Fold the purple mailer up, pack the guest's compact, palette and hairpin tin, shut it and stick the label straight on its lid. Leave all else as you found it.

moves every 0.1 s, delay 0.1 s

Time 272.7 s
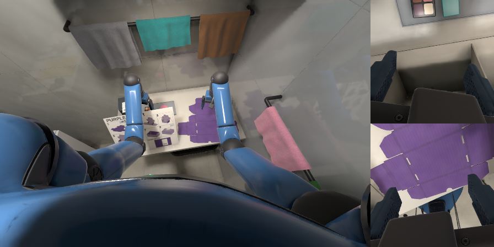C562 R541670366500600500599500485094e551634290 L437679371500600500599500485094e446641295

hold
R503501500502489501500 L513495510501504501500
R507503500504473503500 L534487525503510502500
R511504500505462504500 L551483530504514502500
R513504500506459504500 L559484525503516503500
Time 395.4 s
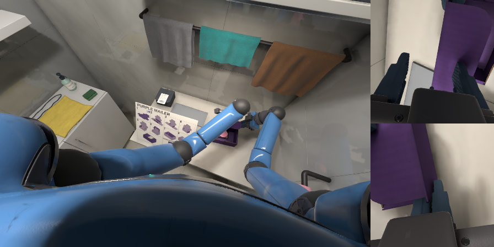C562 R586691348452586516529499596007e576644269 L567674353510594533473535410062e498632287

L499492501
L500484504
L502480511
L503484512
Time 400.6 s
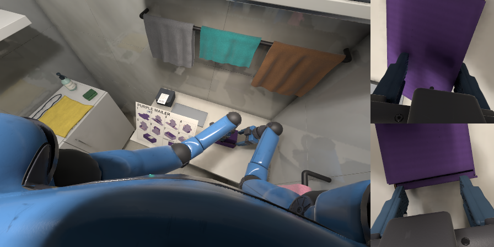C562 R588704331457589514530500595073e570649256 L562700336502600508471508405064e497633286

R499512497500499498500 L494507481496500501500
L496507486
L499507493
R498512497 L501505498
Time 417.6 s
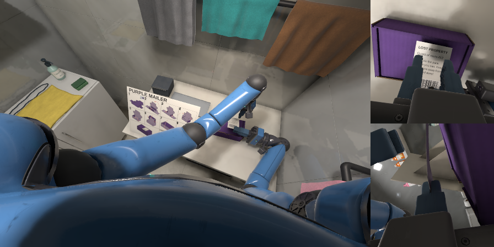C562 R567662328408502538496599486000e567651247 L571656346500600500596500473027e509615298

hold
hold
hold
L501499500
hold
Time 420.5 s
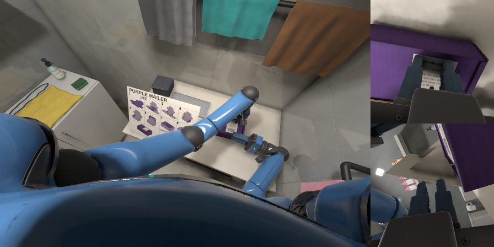C562 R563663319410503544495599484013e559652238 L571671345500600501596500473027e508618297

R498492493500503500500 L496492485
R499494496500502501500 L493501476
L494510480
L496513491
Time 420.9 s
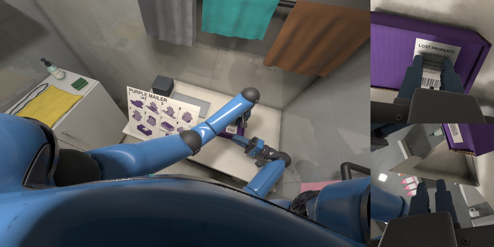C562 R563659316413502549494599484013e554652234 L569670338501600500596500473027e504624291

R500500500500500500500 L499508499
L500502501
R500500501 L500496500
L500490497
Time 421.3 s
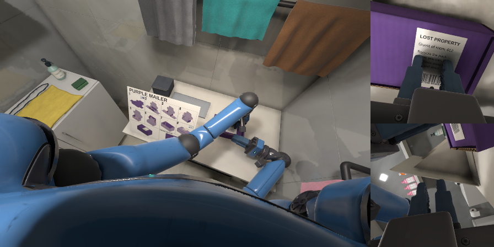C562 R563659316413502549494599484013e554652234 L569672337500600501596500473027e504624291

L497492486
L493500477
L494508481
L497512492
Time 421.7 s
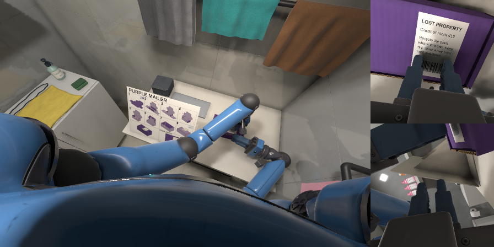C562 R562659315413502549494599484013e554652234 L567670332500600500596500473027e502628288

L499509499
hold
hold
hold
hold
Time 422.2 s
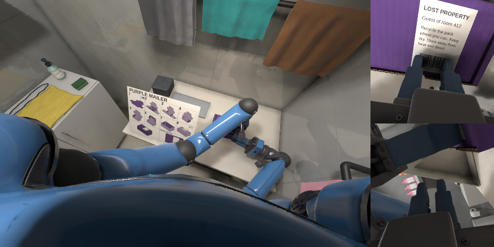C562 R563659316413502549494599485013e554652234 L566672330500600501596500473027e501629287

R501500501
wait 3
R500501499500501500523 L497481501501500498523
R499500496500502500500 L494461501503499494500
R498497495500503500500 L488460501507498487500
R497494495500503500500 L480471499511497482500
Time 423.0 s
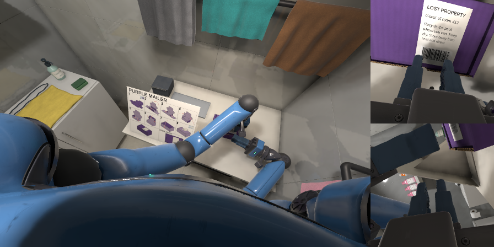C562 R562659314414502551493599484016e551651232 L564661330507600504596494474028e496633284

R497491495500502500500 L474475499514496478500
R498488497500502500500 L471473500516495473500
R499487498 L471473500516495473500
R500489499 L482482500510497484500
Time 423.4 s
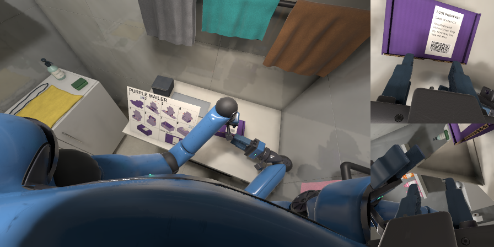C562 R562655313416502554493599485036e550651230 L554650330540588526591466475050e476646273

R500493500
R501497501
L502501501500500500500
L500500500
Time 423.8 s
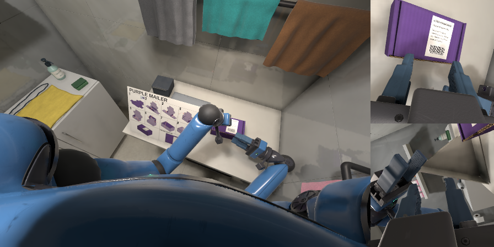C562 R562652313416502554493599485036e550651230 L551647330547582532588460475050e474647271

hold
R499499499
hold
R500500499
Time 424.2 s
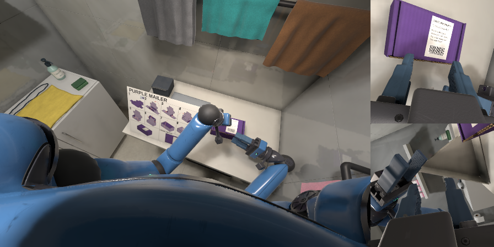C562 R562652313416502554493599485036e550651230 L551647330547582532588459475050e474647271

R500499499
hold
hold
hold
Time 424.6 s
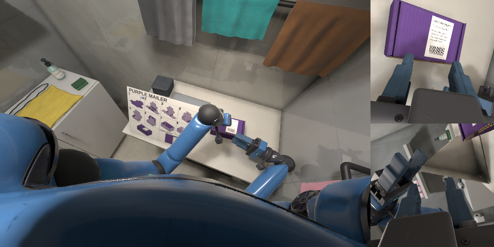C562 R561652312416502554493599485036e549651230 L550647330547582532588459475050e473647271

hold
hold
hold
hold
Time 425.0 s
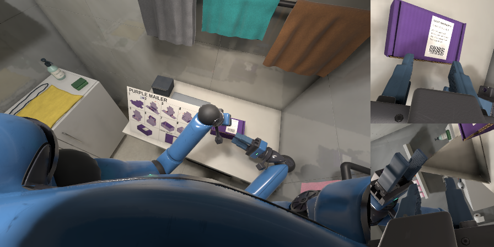C562 R561652312416502554493599485036e549651230 L550647330547582532588459475050e473647271

hold
hold
hold
hold
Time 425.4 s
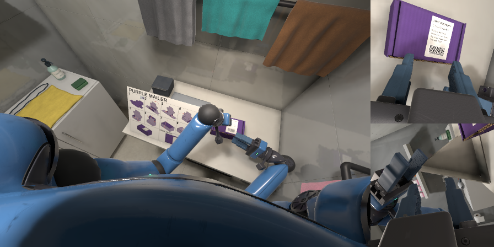C562 R561652312416502554493599485036e549651230 L550647330547582532588459475050e473647271

done
